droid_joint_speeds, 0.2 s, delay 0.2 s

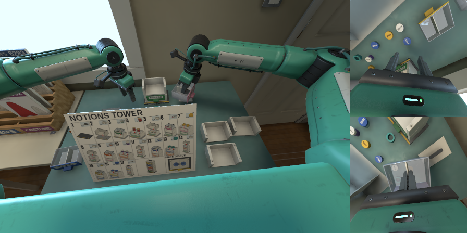R joints 90 36 -90 105 -92 78 10, 585 -98 157, 10 17 -98, 85 -52 0, 2. L joints 92 39 -93 103 91 -88 19, 577 164 151, 0 -1 -100, 70 72 -1, 54. Torso joints 555. Base. Head -6 54. Camera 128 -7 586, 58 -6 -81, -11 -99 0

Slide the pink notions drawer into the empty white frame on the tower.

[0.04, -0.55, -0.04, -0.44, -0.16, 0.16, 1.32, 1.00, -0.03, 0.09, -0.01, 0.07, -0.05, 0.05, -0.07, 0.51, 0.002, 0.000, 0.000, 0.00, 0.00, 0.00]
